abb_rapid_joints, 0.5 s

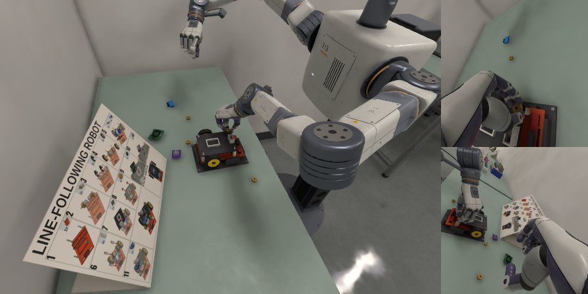R joints 137 70 -142 100 -23 49 109, 516 -283 257, 13 32 -94, 35 87 34, 27, tips 17 18 106, 16 76 107, 6 44 74, -10 40 66, -22 39 59. L joints 92 26 -108 119 52 -49 56, 437 -44 86, 1 1 -100, -60 80 0, 11, tips 16 -31 124, 24 -57 125, 6 -58 125, -10 -41 58, -21 -41 52. Torso joints 716. Base. Camera 646 549 657, -20 -65 -73, -97 25 4
T_ROB_R: MoveAbsJ [137.3,70.2,-142.3,99.8,-23.1,49.2,108.6], vmax, fine, tool0;
T_ROB_R: g_MoveTo 27.2;
T_ROB_R: Set_thumb [16.5,17.7,106.3];
T_ROB_R: Set_index [16.2,76.0,107.2];
T_ROB_R: Set_middle [6.2,43.7,74.2];
T_ROB_R: Set_ring [-10.0,40.4,65.7];
T_ROB_R: Set_little [-21.6,39.3,59.2];
T_ROB_L: MoveAbsJ [92.2,25.6,-108.1,118.6,51.8,-49.2,56.1], vmax, fine, tool0;
T_ROB_L: g_MoveTo 11.2;
T_ROB_L: Set_thumb [16.1,-31.2,123.7];
T_ROB_L: Set_index [23.7,-56.6,124.9];
T_ROB_L: Set_middle [6.2,-58.1,124.6];
T_ROB_L: Set_ring [-9.6,-40.5,58.0];
T_ROB_L: Set_little [-21.4,-40.9,52.1];
Set_torso [716.0];
Set_base [0.0,0.0,0.0];

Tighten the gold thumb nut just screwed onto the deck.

T_ROB_R: MoveAbsJ [136.8,70.0,-142.3,99.7,-22.9,48.9,108.2], vmax, fine, tool0;
T_ROB_R: Set_thumb [16.6,17.6,106.2];
T_ROB_R: Set_index [16.2,75.9,107.3];
T_ROB_R: Set_middle [6.3,43.7,74.3];
T_ROB_R: Set_ring [-10.1,40.3,65.4];
T_ROB_R: Set_little [-21.1,39.4,59.3];
T_ROB_L: MoveAbsJ [95.8,25.3,-112.2,106.9,98.5,-33.4,-14.8], vmax, fine, tool0;
T_ROB_L: g_MoveTo 0.0;
T_ROB_L: Set_thumb [16.2,-46.0,119.7];
T_ROB_L: Set_index [22.0,-49.8,122.3];
T_ROB_L: Set_middle [5.6,-51.1,121.8];
T_ROB_L: Set_ring [-10.5,-42.0,56.5];
T_ROB_L: Set_little [-21.3,-41.9,51.1];
Set_torso [718.7];
Set_base [0.0,0.1,0.0];
